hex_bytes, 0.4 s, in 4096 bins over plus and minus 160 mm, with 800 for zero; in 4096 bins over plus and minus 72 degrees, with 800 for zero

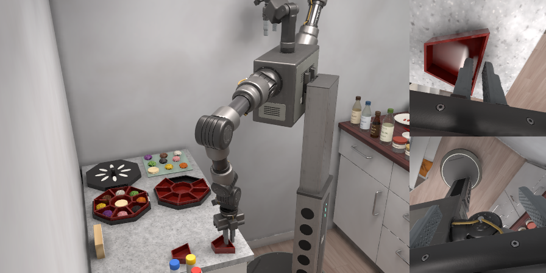R 312 398 2087, 0 100 0, 48 0 88, 110. L 60 1046 1301, 0 100 0, 93 0 38, 15. Base. Camera 1936, -1 42 91, 100 3 0

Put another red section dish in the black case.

800800800800800800000800800800800800800FFF800800800
